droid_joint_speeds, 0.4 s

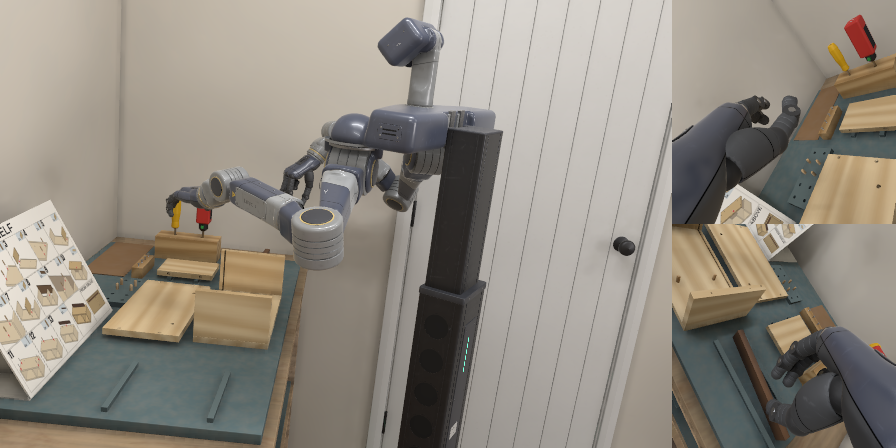R joints 50 59 -60 110 76 -90 -14, 432 -125 254, 0 0 -100, 47 88 0, 21, tips 15 29 125, 24 65 126, 6 65 125, -10 40 66, -21 39 60. L joints 105 74 -93 121 82 -34 -8, 443 310 256, 39 -14 -91, -86 31 -42, 26, tips 59 -89 85, 20 -134 106, 4 -126 122, -16 -104 122, -29 -72 104. Torso joints 684. Base. Camera -579 1437 678, 47 -85 -25, -85 -51 10

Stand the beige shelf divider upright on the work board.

[0.00, 0.00, 0.00, 0.00, 0.00, 0.00, 0.00, 0.78, 0.000, 0.000, 0.000, 0.000, 0.000, 0.000, 0.000, 0.000, 0.000, 0.000, 0.000, 0.000, 0.000, 0.000, 0.000, 0.00, 0.00, 0.00, 0.00, 0.00, 0.00, 0.00, 0.86, -0.002, 0.020, 0.023, 0.014, 0.033, 0.029, 0.000, 0.105, 0.046, 0.001, 0.056, 0.038, 0.002, 0.000, 0.001, 0.000, 0.000, 0.000, 0.000]
